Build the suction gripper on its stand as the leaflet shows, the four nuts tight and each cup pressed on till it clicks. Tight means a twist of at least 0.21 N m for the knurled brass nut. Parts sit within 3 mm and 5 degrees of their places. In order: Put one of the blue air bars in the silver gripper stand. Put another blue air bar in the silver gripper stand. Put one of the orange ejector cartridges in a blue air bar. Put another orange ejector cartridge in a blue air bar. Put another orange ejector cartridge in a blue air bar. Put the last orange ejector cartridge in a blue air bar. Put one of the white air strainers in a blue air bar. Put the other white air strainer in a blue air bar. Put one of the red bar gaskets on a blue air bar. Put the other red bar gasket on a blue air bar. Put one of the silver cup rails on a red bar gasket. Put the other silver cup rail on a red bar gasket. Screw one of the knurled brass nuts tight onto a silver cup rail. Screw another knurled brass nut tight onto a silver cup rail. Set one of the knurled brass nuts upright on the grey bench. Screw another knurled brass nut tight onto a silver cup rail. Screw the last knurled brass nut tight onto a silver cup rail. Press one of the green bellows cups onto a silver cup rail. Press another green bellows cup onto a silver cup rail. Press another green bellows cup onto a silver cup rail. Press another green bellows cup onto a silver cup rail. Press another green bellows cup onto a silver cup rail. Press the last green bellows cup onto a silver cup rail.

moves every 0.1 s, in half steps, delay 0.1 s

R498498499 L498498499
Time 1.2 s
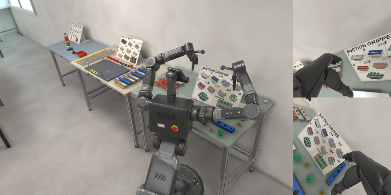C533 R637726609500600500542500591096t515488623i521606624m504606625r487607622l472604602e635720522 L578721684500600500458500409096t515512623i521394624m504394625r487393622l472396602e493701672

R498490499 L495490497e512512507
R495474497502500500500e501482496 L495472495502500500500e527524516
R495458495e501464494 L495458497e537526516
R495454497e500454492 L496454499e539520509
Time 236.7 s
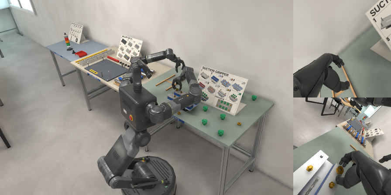C533 R542775692500600499421501561037t515520624i524573625m506573625r490540566l478539559e563738604 L554755739500600500420500440053t515487624i523419625m507419625r490460566l479461559e457724733

R499498496501420498500e428476585
R497506497500454498500
R501508496
R501508496
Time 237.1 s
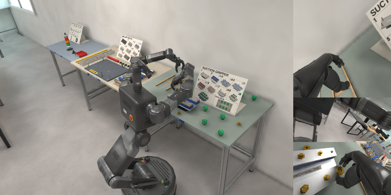C533 R542776692500600500401500512037t515520624i524573625m506573625r490540566l479539559e551735619 L554755739500600500420500440053t515487624i523419625m507419625r490460566l479461559e457724733

hold
R499500496
hold
hold
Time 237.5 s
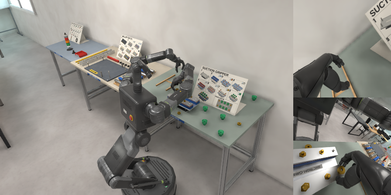C533 R542777692500600499401500511037t515520624i524573625m506573625r490540566l479539559e551735619 L554755739500600500420500440053t515487624i523419625m507419625r490460566l479461559e457724733

hold
Rt500504500i500497500m500496500
Ri500496500m500495500
Rt500504500
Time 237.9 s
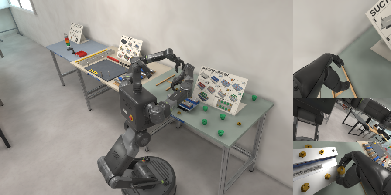C533 R542777692501600499401501511034t515522624i524571625m506571625r490540566l479539559e551735619 L554755739500600500420500440053t515487624i523419625m507419625r490460566l479461559e457724733

Rt500503500i500496500m500495500
Rt500503500i500496500m500495500
Rt500503500i500496500m500500499
Rt500503500i500496500m500501499
Rt500503500i500496500
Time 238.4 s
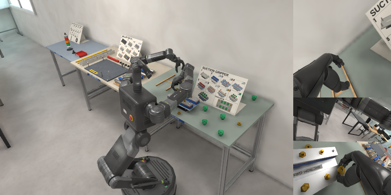C533 R542777692501600499401501511025t515527624i524566625m506567625r490540566l479539559e551735619 L554755739500600500420500440053t515487624i523419625m507419625r490460566l479461559e457724733

Rt500504500i500501500
Rt501508498i499496499m500496499r500500499
Rt502520493i498489496m500490496r500500497l500500498
Rt503531487i497482494m499484494l501500497
R500498498502512500500t503531487i497482494r500500497
R500496498502540500500i497482494m499484494r500500497l501501497e541496455
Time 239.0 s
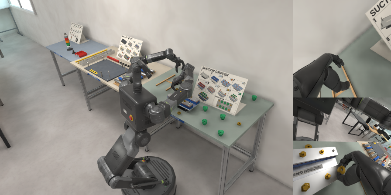C533 R542777692501600499401501512019t516531623i524564625m506566624r490540563l479539557e551735619 L554755739500600500420500440053t515487624i523419625m507419625r490460566l479461559e457724733

R500496498502566500500r500500497
R500498498500576500500r500500497l500500498
R501498498502580500500r500500497l500500498e548480427
R502498500502580500500
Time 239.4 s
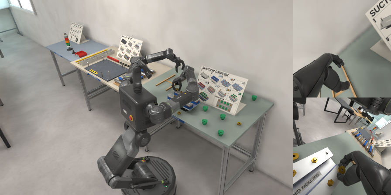C533 R542777692501600499416501554018t515531624i523563625m506566624r490540560l479540554e561735607 L554755739500600500420500440053t515487624i523419625m507419625r490460566l479461559e457724733

R502496500502580500500t503530487r500501498l500501498
R504498499502580500500e514444456
R506498499502580500500
R506496499502580500500r499501499l500501499
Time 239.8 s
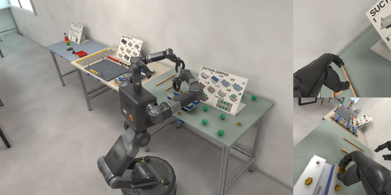C533 R541777692500600499457501590018t515531624i523563625m506566624r491540558l479541552e566726596 L554755739500600500420500440053t515487624i523419625m507419625r490460566l479461559e457724733

R505496497502580500500e470404495
R507496496501580498500
R507498496501580498500t502530487r500501499
R507498496500580498500e450444532
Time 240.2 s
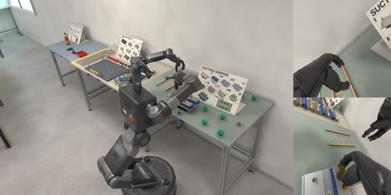C533 R541777692500600499511501599018t516531624i523564625m506566625r490541557l478542552e561708595 L554755739500600500420500440053t515487624i523419625m507419625r490460566l479461559e457724733

R509496496500580498500e459470536
R509496494500582498500e467490541
R509498494499582496500r500501499l500500499e476512545
R509496494499582496500e485536549
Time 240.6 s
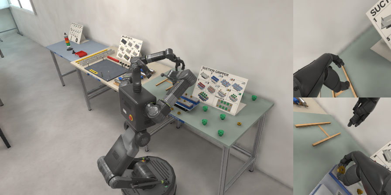C533 R541777693499600500562501578019t516531624i524564625m506566625r490542556l478542551e553700601 L554755739500600500420500440053t515487624i523419625m507419625r490460566l479461559e457724733

R508496492500568498500e491540541
R508496492500540498500e494526526
R508496490e496510511
hold
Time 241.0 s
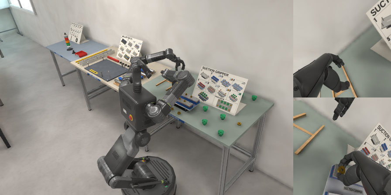C533 R541777693499600500587500550019t516531624i524564625m506566625r490543556l478542551e551706609 L554755739500600500420500440053t515487624i523419625m507419625r490460566l479461559e457724733

hold
R508494490t500519494i499490497m500491497e502506501
R508492490t500503499i500498499m500498499e508514500
R508490490t500499500i500501500m500501500e508514500
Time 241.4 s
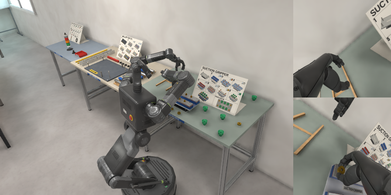C533 R541777693500600500587500550019t517530624i524564625m506566625r490543556l478542551e551707609 L554755739500600500420500440053t515487624i523419625m507419625r490460566l479461559e457724733

R506490492t499499500i499501500m500502500e506512501
R506490492t498499499i499501500m500503500e508512498
R507492494500494500500t498500499i499502499m500503500e517524494
R505494495500460500500t499494499i499506499m500507500r500499502l500499502e536528471
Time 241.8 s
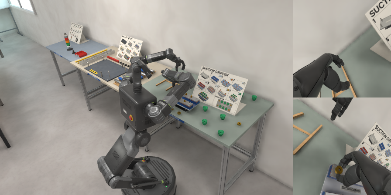C533 R542776692500600500587500550026t516527624i524567626m506568625r490543556l478542551e553709608 L554755738500600500420500441053t515487624i523419625m507419625r490460566l479461559e457724733

R501494498500424500500t499493500i500507499m500505500r500499503l500499503
R501494496500404500500i500505501m500503501r500500505l501498506
R499498496500400500500t499498501r500500505l500500504
R500498498500402500500r500499503l500500502
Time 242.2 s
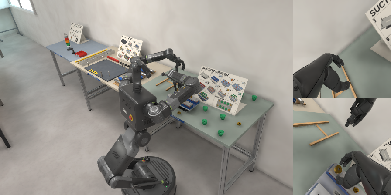C533 R543775691501600499550501587038t515520624i523574625m506573625r490542560l478540555e562715600 L554755739500600500420500440053t515487624i523419625m507419625r490460566l479461559e457723733

R500498498500408502500i500499500r500500502l500500502
R498498499500412502500r500500502
R498496499500412502500r500500502e511554502
R500498498500410502500r500500502l501500502e500546518
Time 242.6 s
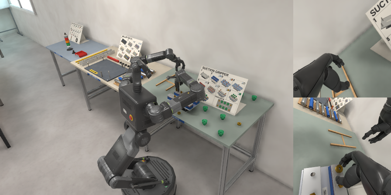C533 R543775692501600499487502599037t515521625i523573626m506573626r490542563l478540557e568725593 L554755739500600500420500440053t515487624i523419625m507419625r490460566l479461559e457723733

R500498498500410502500r500500502
R500496498502408500500
R497498497500402500500r500499501l500499501
R499498496500400500500e448510584
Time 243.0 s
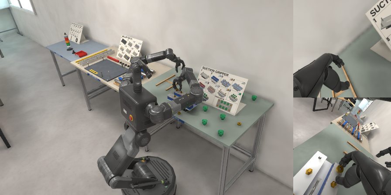C533 R543775692501600499430501571037t515521625i523573626m506573626r490541565l479540559e566735599 L554755739500600500420500440053t515487624i523419625m507419625r490460566l479461559e457724733

R500498498500402500500r500499501e432486592
R500498498500412500500
R497502497500444500500
R499510494500478500500
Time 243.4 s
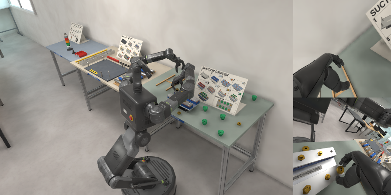C533 R542775692500600499401500514037t515521625i523573626m506573626r490540566l478539560e554735616 L554755739500600500420500440053t515487624i523419625m507419625r490460566l479461559e457724733

R503510495
hold
R500500498
hold
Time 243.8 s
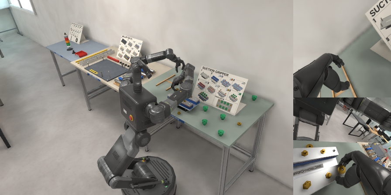C533 R543777692500600499400500510037t515521625i523573626m506573626r490540566l478539560e551736619 L554755739500600500420500440053t515487624i523419625m507419625r490460566l479461559e457724733

R499498496
hold
hold
R496498499
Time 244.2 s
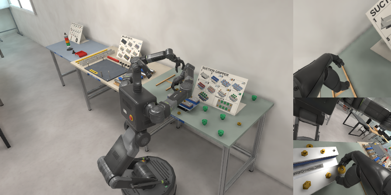C533 R543777692500600499400500510037t515521625i523573626m506573626r490540566l478539560e551736619 L554755739500600500420500440053t515487624i523419625m507419625r490460566l479461559e457724733

R492498502502500500500
R492498502
hold
R497498497
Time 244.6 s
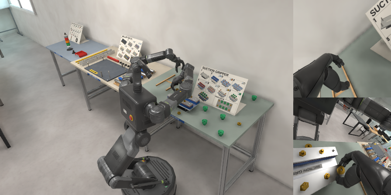C533 R542777693501600500400501510037t515521625i523573626m506573626r490540566l478539560e550736619 L554755739500600500420500440053t515487624i523419625m507419625r490460566l479461559e457724733

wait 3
Rt500505500i500495500m500494500
hold
Rt500505500i500495500m500494500
Rt500505500i500494500m500494500
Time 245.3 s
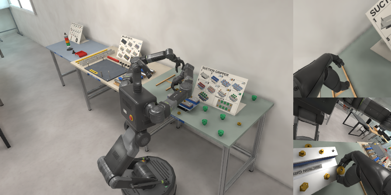C533 R542777693500600500400500510029t515525625i523569626m506568626r490540566l478539560e550736619 L554755739500600500420500440053t515487624i523419625m507419625r490460566l479461559e457724733

Rt500504500i500495500m500494500
Rt500505500i500494500m500497500
Rt501507498i500497499m500496498
Rt502520494i499491497m500490495r500500497l501501498
Rt504532487i498485494m499484492
Rt504534486i497483494m499483492r500500497l501501497
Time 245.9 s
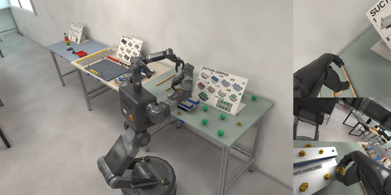C533 R542777693500600500400500510021t515528624i524565626m506564626r490540566l479539559e550736619 L554755739500600500420500440053t515487624i523419625m507419625r490460566l479461559e457724733

R499498496500516500500t504534485i497482493m499482492r500500497l501500497
R499498496500546500500r500500497e546500450
R499498496502570500500r500500497l500500498
R499498494502578500500r500500497l500500498
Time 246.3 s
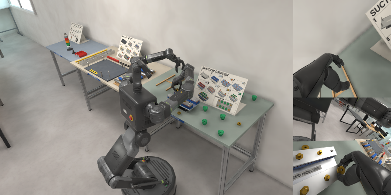C533 R542777693501600500403501523019t515530624i524564625m505563625r490540562l479540556e555736615 L554755739500600500420500440053t515487624i523419625m507419625r490460566l479461559e457724733

R499498496500578502500
R499498496500578502500r500501497l500501498e536476436
R499498496502580500500
R499498496502578500500
